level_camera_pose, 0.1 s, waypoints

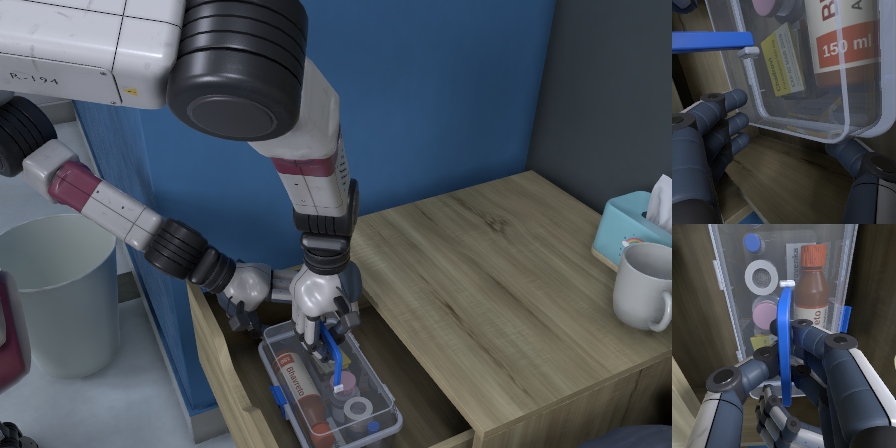R -12 644 660, 0 100 0, -90 0 -43, 0, tips 0 -3 143, 23 -3 143, 0 9 148, -23 -3 144. L -57 701 769, 75 65 5, -66 76 -1, 64, tips 0 41 145, 23 -41 147, 0 -41 147, -23 -41 147. Camera 807, 0 55 83, 100 0 0
R497661415500600500410500457000t500500500i500500500m500500500r500500500 L486675442575565505434576499064t500500500i500500500m500500500r500500500

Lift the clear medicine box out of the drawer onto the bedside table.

Rt500521487i500496497m500481492r500494496 L485675441575566503434576500062i500502500m500502500r500502500
